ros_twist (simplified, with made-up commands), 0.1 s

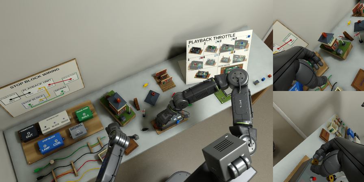R 419 -89 930, 1 -2 -100, 11 99 -2, 14, tips 13 26 105, 20 52 106, 5 55 105, -8 34 54, -18 33 49. L 497 172 1082, 1 0 -100, -94 34 -1, 24, tips 13 -21 104, 20 -57 105, 5 -58 105, -8 -34 55, -18 -33 50. Base. Camera 130 383 2256, 36 -33 -87, -64 -76 2

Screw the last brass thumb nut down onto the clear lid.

right_twist: {linear: {x: -0.010, y: 0.004, z: -0.006}, angular: {x: 0.01, y: -0.05, z: 1.56}}
right_gripper: {position: 0.010}
right_thumb: {thumb_x: 0.004, thumb_y: 0.039, thumb_z: -0.017}
right_index: {index_x: -0.005, index_y: -0.034, index_z: -0.009}
right_middle: {middle_x: 0.000, middle_y: -0.036, middle_z: -0.013}
right_ring: {ring_x: 0.000, ring_y: 0.000, ring_z: 0.000}
right_little: {little_x: 0.009, little_y: -0.001, little_z: -0.016}
left_twist: {linear: {x: 0.003, y: -0.001, z: -0.001}, angular: {x: 0.00, y: 0.00, z: 0.00}}
left_gripper: {position: 0.024}
left_thumb: {thumb_x: 0.000, thumb_y: 0.000, thumb_z: 0.000}
left_index: {index_x: 0.000, index_y: 0.000, index_z: 0.000}
left_middle: {middle_x: 0.000, middle_y: 0.000, middle_z: 0.000}
left_ring: {ring_x: 0.000, ring_y: 0.000, ring_z: 0.000}
left_little: {little_x: 0.000, little_y: 0.000, little_z: 0.000}
cmd_vel: {linear: {x: 0.000, y: 0.000}, angular: {z: 0.00}}
